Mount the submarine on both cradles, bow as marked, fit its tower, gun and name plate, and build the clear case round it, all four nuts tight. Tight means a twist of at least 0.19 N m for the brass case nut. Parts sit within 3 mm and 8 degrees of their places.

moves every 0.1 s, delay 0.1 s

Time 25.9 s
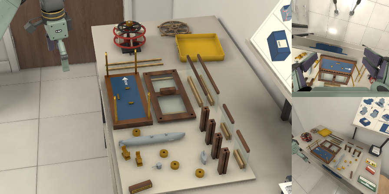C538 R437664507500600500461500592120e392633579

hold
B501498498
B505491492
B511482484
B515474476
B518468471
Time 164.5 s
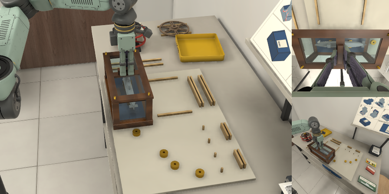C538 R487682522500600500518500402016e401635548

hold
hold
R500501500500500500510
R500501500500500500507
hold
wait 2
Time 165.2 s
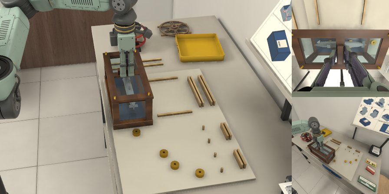C538 R487682522500600500518500402023e401636548

hold
R500490500
R500480498500499500500
R504475491500495500500
R509477481500489500500
R515485468500482500500e526493495
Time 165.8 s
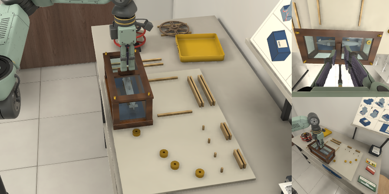C538 R488673518500600500526500403023e404629546

R519495459500477500515e534497495
R521502455500475500500e538500494
R521506454500474500500e538499491
R521509455500474500500e540503490
R521510455500474500500e542508490
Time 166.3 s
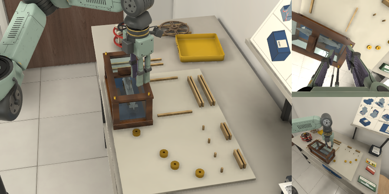C538 R499674494500600501566501425038e425629541

R521512455499474499500e541509488
R520515456499474499500e537503484
R519519458499476500500e538509484
R519524459500477500500e537511483
R518532461500478499500e532508482
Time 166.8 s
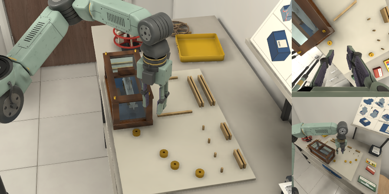C538 R510684469499600500593501464038e447633532

R516537466500480499500e530516485
R512541475499485499500e526528492
R508543483499490499500e518527496
R503533492500495499500e508516499
R501522498
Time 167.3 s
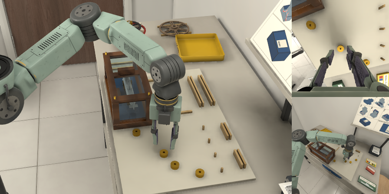C538 R516704457500600500599500488038e459644527

R500511501
R500503501499500500500
hold
hold
hold
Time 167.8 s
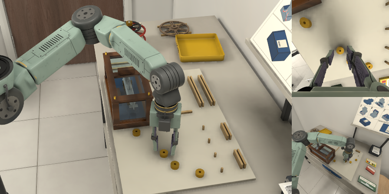C538 R516707457500600500599500488038e459645528

R500506500
R500511500
R500512500
R500510500
hold
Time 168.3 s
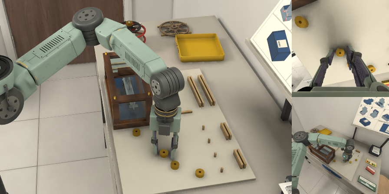C538 R516712457500600500599500488038e460647528

hold
R500500500500500500462
hold
hold
hold
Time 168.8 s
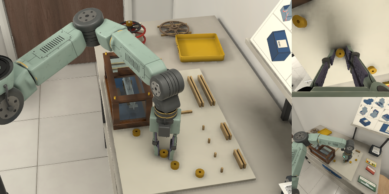C538 R516712457500600500599500488025e460647528

hold
hold
hold
hold
hold
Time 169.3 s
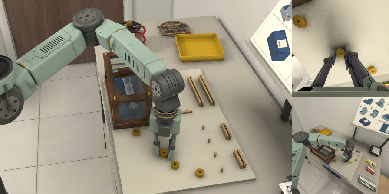C538 R516712457500600500599500488024e460647528

hold
R500491500
R499479501500499500500
R498464504500497500500
R497454509500494500500
R495450518500490500500
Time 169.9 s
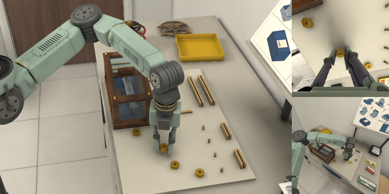C538 R516700459500600500600500491024e456640528

R492456525500485500500e479482509
R490464532500480500500e474484512
R488472538500477501500
R487479540500476501500
R487484541501475500500
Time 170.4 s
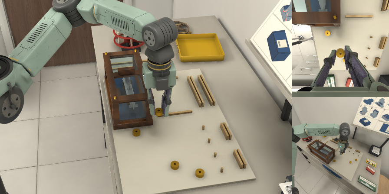C538 R510680475501600499597500525024e441631535

R488490539501475500500
R490495532500478501500
R494503521500486501500
R497508511
R499506504
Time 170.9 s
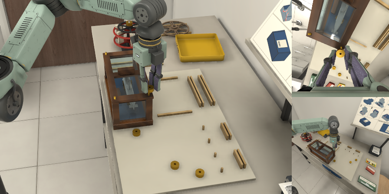C538 R505677492500600500581500558024e429628540

R499502501
hold
R500500500
hold
hold
R500503500
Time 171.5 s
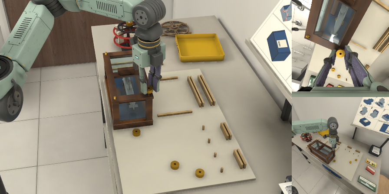C538 R505678492500600500581500558024e429628540

R501506500e502507503
R501507500e502507503
R500507500
hold
hold
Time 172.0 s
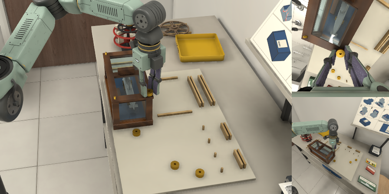C538 R505681492500600500581500558024e429631541

R500501500500511500507
R500501500500524500500
R500501500500540500500
R500501500500552500500
R500501500500558500500
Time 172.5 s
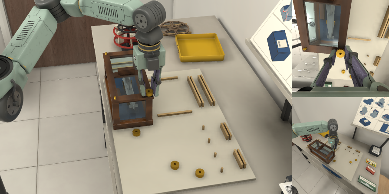C538 R505681492500600500600500506024e431636542

R501501500500559500500
R501501500500560500500e503511503
R501502500499561500500e502508502
R501502500499560500500e499501501
R501502500500559499500
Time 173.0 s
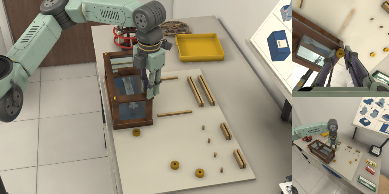C538 R505681493500600500549500413024e434641543

R501501500500560499500e499499500
R501501500500560500500e500500500
R501502500500560500500e499497499
R501502500500560500500
R501502499500560500500e500499500
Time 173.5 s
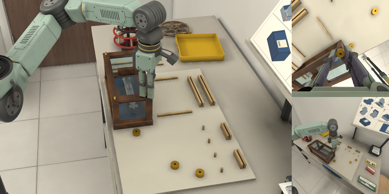C538 R505681493500600500443500418024e434642543

R501502499500559500500e500499500
R500502499500559500500e498497500
R500501500500559500500e501502500
R500501499500560500500e499499500
R500500499500559500500e501501500
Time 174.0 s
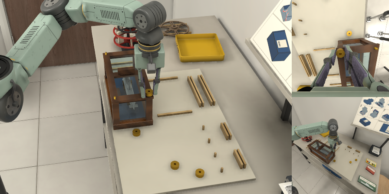C538 R505681492500600500401500516024e434641543

R500500499500559500500e499498500
R500500500500559500500e501502500
R500500500500559500500e498498500
R500500500500559500500e501501500
R500500500500560500500e499498500
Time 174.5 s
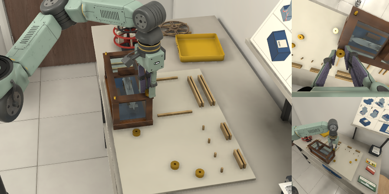C538 R505681492500600500471500596024e434642544

R500500500500557500500e501502500
R500500500500545500500
R500500500500532500500
R500500500500516500500
hold
